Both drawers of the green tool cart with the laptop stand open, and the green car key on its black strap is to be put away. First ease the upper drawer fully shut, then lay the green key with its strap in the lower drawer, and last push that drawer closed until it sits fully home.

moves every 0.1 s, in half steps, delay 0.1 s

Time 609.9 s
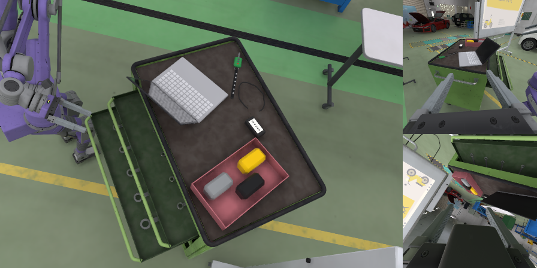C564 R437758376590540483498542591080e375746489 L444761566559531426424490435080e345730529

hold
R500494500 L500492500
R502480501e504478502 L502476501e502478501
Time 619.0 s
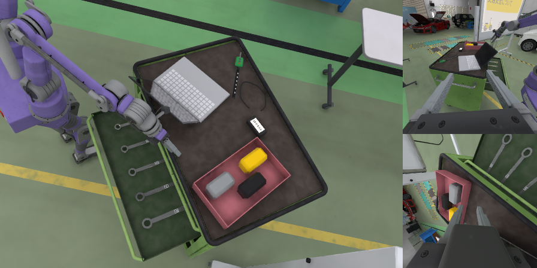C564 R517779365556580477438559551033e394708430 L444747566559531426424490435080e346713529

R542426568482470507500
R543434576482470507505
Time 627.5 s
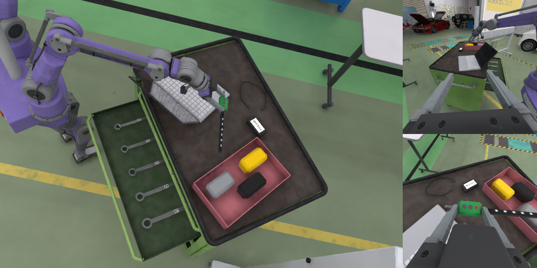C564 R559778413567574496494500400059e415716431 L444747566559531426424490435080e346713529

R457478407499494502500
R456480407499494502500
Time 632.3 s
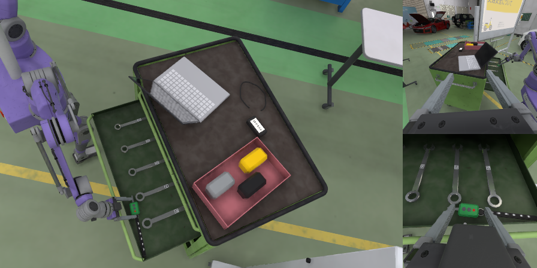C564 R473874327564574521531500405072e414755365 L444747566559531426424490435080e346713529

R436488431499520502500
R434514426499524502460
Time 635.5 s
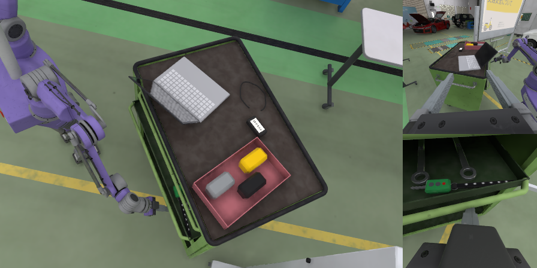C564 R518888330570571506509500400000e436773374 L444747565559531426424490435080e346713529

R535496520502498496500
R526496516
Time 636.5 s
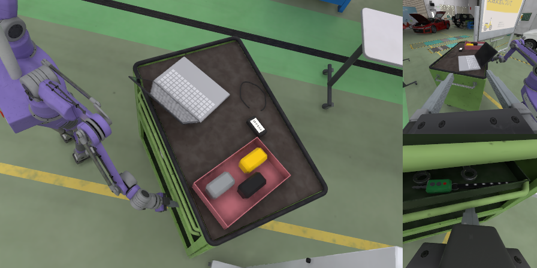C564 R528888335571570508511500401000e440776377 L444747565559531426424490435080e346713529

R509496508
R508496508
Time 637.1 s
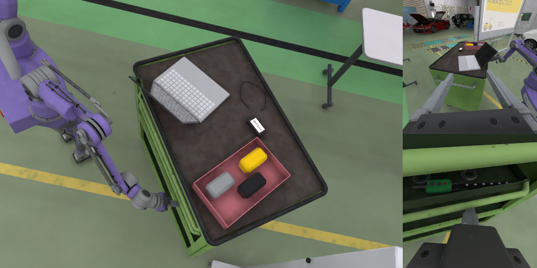C564 R528888335571570508511500401000e440776377 L444747565559531426424490435080e346713529

R468496488500498500506
R449494476500500500526
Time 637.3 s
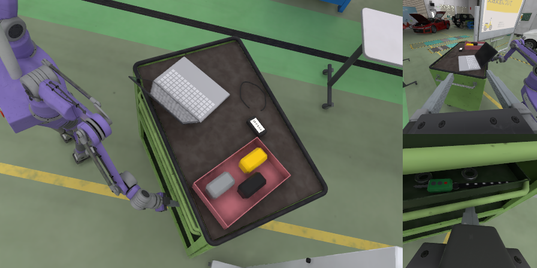C564 R525888334571570508512500401002e438775376 L444747566559531426424490435080e346712529

R437484470
R429472467500500500540
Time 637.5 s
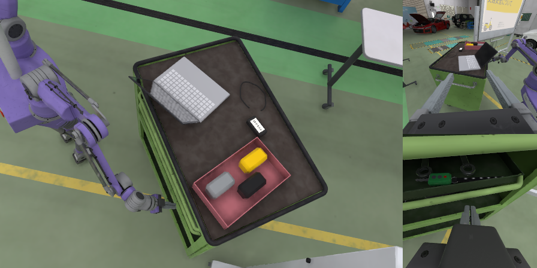C564 R520887332572569508511500401002e437774375 L444747566559531426424490435080e346713529

R427464466500500500540
R430462470500500500540
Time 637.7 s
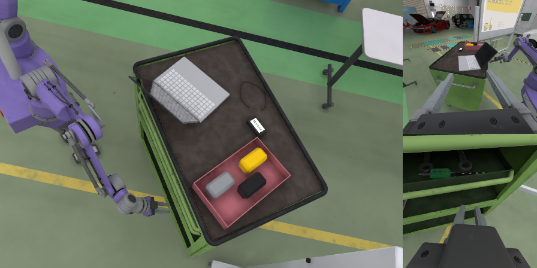C564 R512883328572569508511500401029e433770373 L444747565559531426424490435080e346713529

R440466472500500500536
R451474477500500500529
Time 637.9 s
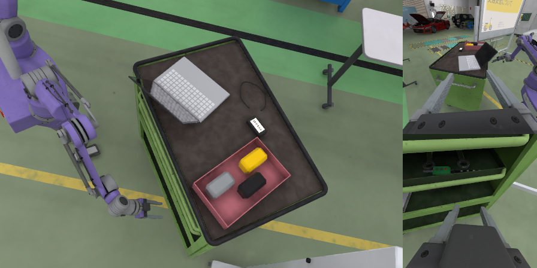C564 R504879325572569508511500401058e429766370 L444747566559531426424490435080e346713529

R466482483
R478488490
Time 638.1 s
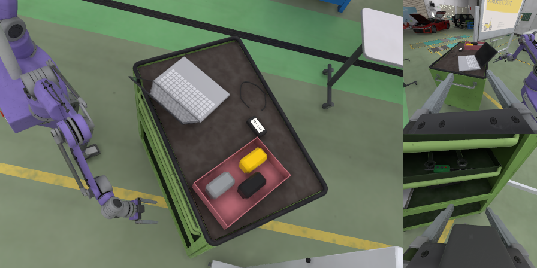C564 R499876322572569508511500401080e425762369 L444747566559531426424490435080e346713529

R489494495
hold
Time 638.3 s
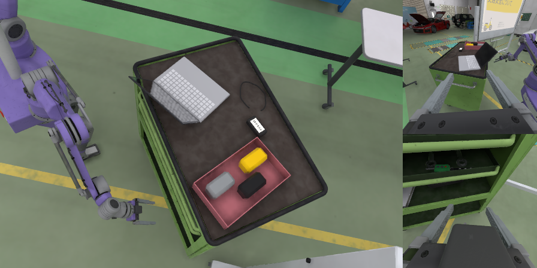C564 R497875322572569508511500401080e424761368 L444747566559531426424490435080e346713529

hold
hold
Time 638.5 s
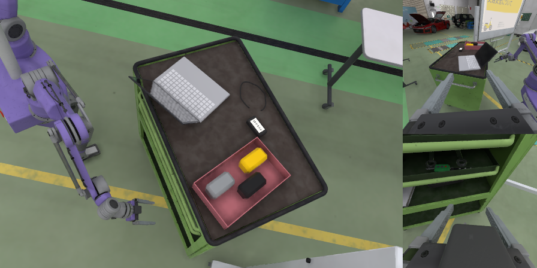C564 R497875321572569508511500401080e424761368 L444747566559531426424490435080e346713529

hold
hold
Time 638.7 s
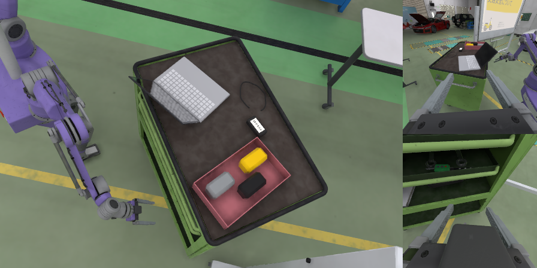C564 R497875322572569508511500401080e424761368 L444747566559531426424490435080e346713529

hold
hold
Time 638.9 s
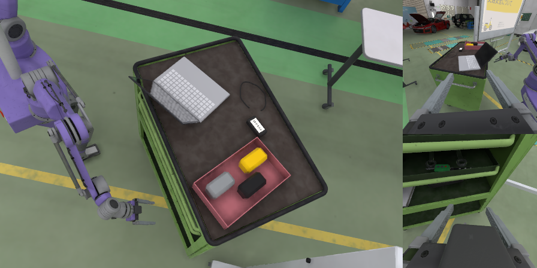C564 R497875322572569508511500401080e424761368 L444747566559531426424490435080e346713529

hold
hold
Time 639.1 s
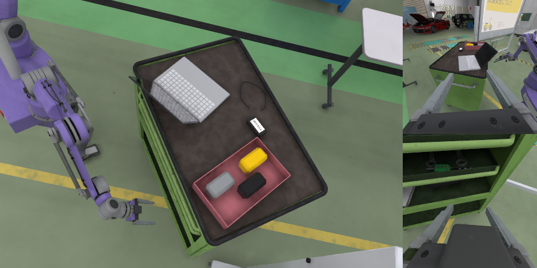C564 R497875322572569508511500401080e424761369 L444747566559531426424490435080e346713529

done
